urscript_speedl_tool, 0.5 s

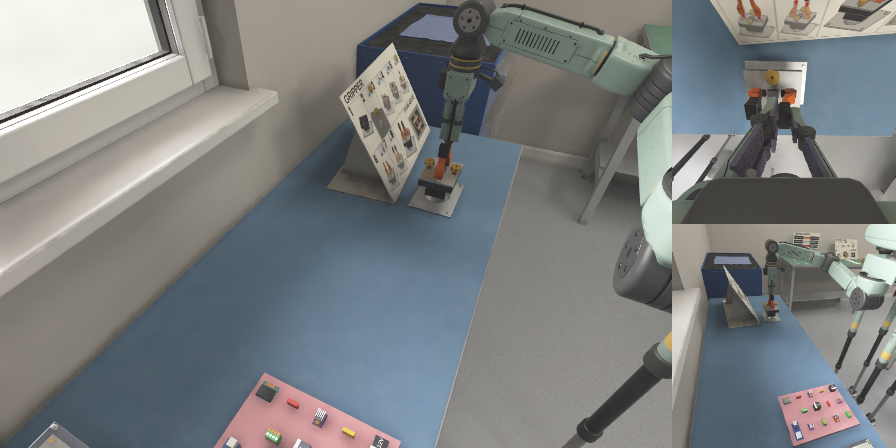R 266 446 841, -1 100 0, 44 0 90, 14. Base. Camera 627, -1 66 75, 100 2 0

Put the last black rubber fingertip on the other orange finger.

speedl(in_tool([0.001, 0.002, 0.035, -0.01, -0.01, 0.00]), a=5)
rq_move(255)
set_base([0.000, 0.000, 0.000])
